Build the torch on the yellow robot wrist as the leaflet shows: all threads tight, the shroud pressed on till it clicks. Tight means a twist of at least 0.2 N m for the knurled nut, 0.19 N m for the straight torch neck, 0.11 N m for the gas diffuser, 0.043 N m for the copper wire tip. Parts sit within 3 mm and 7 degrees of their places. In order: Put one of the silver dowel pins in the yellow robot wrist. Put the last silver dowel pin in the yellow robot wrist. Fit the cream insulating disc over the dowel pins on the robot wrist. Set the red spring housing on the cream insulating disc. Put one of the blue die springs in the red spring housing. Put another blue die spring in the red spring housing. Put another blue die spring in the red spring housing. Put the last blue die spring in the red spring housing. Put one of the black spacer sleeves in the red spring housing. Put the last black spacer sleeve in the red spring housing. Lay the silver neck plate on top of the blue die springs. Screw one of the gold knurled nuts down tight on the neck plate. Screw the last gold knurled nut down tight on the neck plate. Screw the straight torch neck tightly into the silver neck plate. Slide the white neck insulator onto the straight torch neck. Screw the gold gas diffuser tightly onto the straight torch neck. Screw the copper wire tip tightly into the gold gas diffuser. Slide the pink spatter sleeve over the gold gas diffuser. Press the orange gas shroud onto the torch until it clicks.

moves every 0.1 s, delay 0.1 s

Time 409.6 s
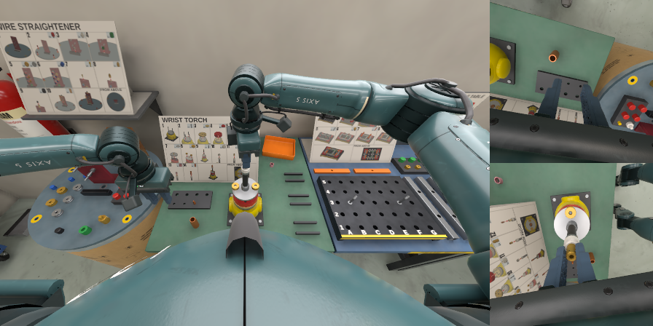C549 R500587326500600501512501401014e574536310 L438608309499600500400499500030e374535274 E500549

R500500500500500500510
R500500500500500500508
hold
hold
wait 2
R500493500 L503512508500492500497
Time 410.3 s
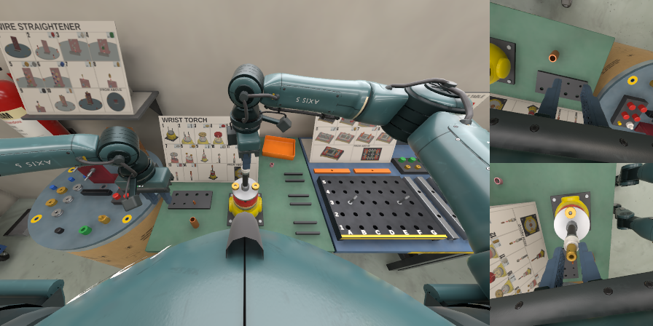C549 R500587326500600501511501401022e574536310 L438608309499600500400499500030e374535274 E500549

R500487500500499500500 L506524516500484500500
R503484499500495500500 L507529520500482500500
R508484497500490500500 L506528520500482500500
R517489495500486500500 L506528519500482500500
R524495493500483500500 L507527519501482499500
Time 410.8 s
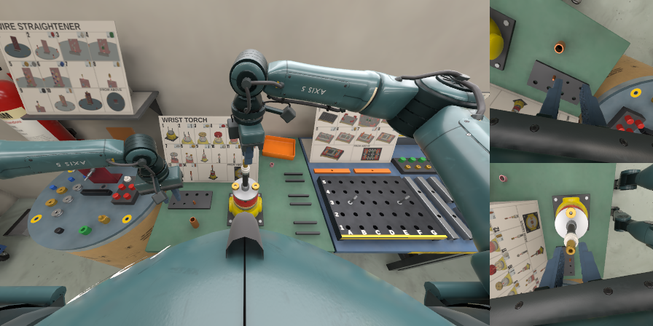C549 R502580325500600501519501402022e575533309 L441620316499600500404499474027e380540282 E500549

R527502492500482499500 L507527519501482499500
R528507492500482499500 L507528519500482500500
R527510492500482500500 L507528519500482500500
R527513493500482500500 L506528518501483500500
R526515492500482499500 L504528513501486500500
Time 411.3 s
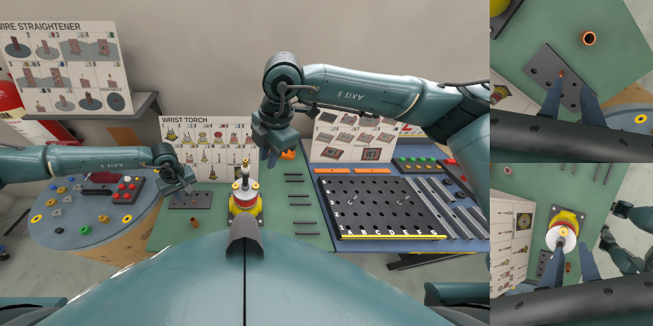C549 R516581321500600501551501414022e590535304 L445635327500600499418499442027e388548290 E500549

R526515492500482499500 L502527508500490500500
R526515492500482500500 L501517503500495500500e507507504
R526515493500482500500 Le502499502
R526515493500481500500
R526515492500481499500
